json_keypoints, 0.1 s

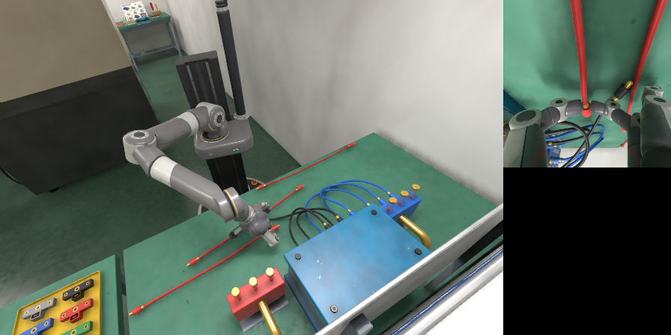R 598 169 32, -12 43 -89, -98 -22 3, 10, tips 0 -19 157, 30 107 171, 0 14 160, -30 100 175. Base. Camera 1047 119 811, -72 3 -70, 16 98 -12
{"arm": {"points": [612.8, 116.8, 139.2, 612.6, 171.9, 31.6, 583.5, 165.3, 32.4], "thumb": [0.0, -18.8, 157.1], "index": [30.3, 106.6, 171.1], "middle": [0.0, 14.3, 160.4], "ring": [-30.3, 99.6, 174.6]}, "base": [0.0, 0.0, 0.000]}

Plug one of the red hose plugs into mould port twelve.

{"arm": {"points": [597.6, 110.0, 184.9, 597.9, 164.8, 77.7, 578.0, 163.1, 78.6], "thumb": [0.0, -4.3, 149.1], "index": [30.3, 107.4, 170.9], "middle": [0.0, -10.2, 143.4], "ring": [-30.3, 98.7, 175.2]}, "base": [0.2, 0.0, 0.000]}
